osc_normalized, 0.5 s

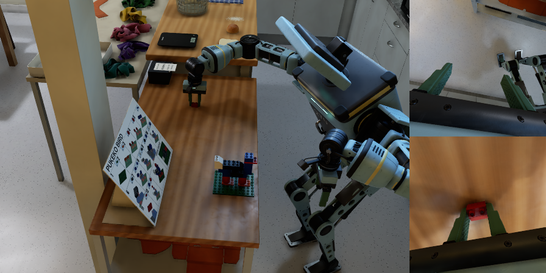R 526 -504 15, -1 -2 -100, 91 -42 0, 31. L 380 350 174, 0 0 -100, -42 -91 0, 89. Base. Camera 1085 1109 1164, -28 -73 -62, -94 35 1

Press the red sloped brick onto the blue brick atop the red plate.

[-0.001, 0.139, 0.249, 0.001, -0.001, -0.087, 1.00, 0.000, 0.000, 0.000, 0.000, 0.000, 0.000, -0.62, 0.000, 0.000, 0.000]
